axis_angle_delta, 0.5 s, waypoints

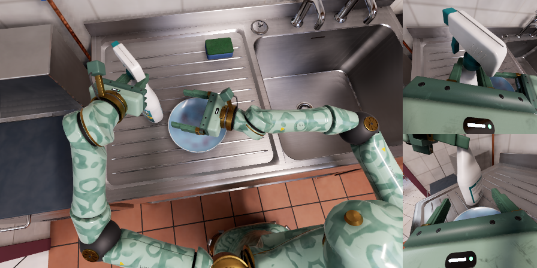R 599 293 995, 42 88 -21, 90 -44 -1, 96. L 660 393 1082, 81 -36 -47, -41 -91 -1, 31. Camera 317 295 1575, 32 -7 -94, -15 -99 2

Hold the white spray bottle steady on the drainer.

right position: 1.4 2.4 -0.3; rotation: 0.90 -0.44 0.03 7.8
left position: -0.1 0.2 0.4; rotation: 0.00 -0.02 1.00 16.1; gripper: 1.8
